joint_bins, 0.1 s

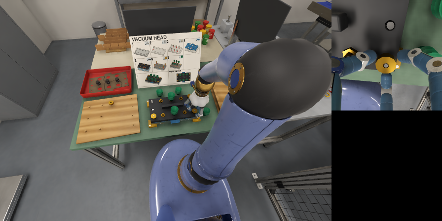R joints 7 2 -7 134 0 44 99, 349 -71 61, 0 0 -100, -39 -92 0, 35, tips 0 -25 146, 22 13 147, -22 12 147. Torso joints 445. Base. Head -9 57. Camera 9 141 636, 53 -8 -84, -15 -99 0

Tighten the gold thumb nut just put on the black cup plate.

129 127 129 128 128 128 85 63 128 128 128 128 128 128 128 128 128 128 128 128 128 128 128
